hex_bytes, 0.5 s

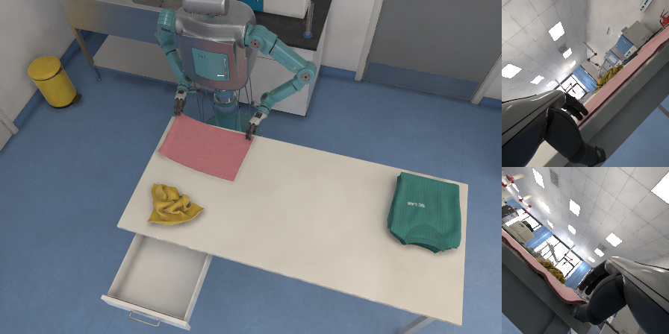R -455 1834 1475, -13 56 -82, -9 -83 -56, 29, tips 15 24 124, 21 66 125, 4 68 125. L -57 1868 1339, -26 78 -56, 33 62 71, 66, tips 15 -7 124, 21 -88 125, 4 -88 125. Base. Camera 2678, -3 85 52, 100 3 0

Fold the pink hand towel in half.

8017B87ED7EE7FC7FBDC080284880180079E8018017B18018078777BA8608097F652880080080080080080080B80D801800800800
